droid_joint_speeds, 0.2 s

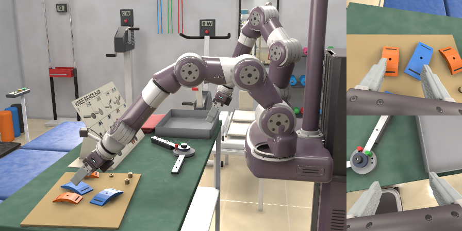R joints 45 -17 49 119 59 20 81, 319 -353 133, 43 -1 -90, 0 -100 0, 94. L joints 10 32 43 65 103 11 66, 656 249 84, 69 -7 -72, -10 -100 0, 68. Torso joints 682. Base. Camera 89 1379 614, 22 -94 -26, -98 -22 -2

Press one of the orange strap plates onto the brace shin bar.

[0.01, -0.01, 0.00, 0.00, 0.00, 0.01, -0.01, 0.00, 0.06, 0.49, -0.54, -0.05, -0.09, -0.19, 0.34, 0.28, 0.000, 0.000, 0.000, 0.00]
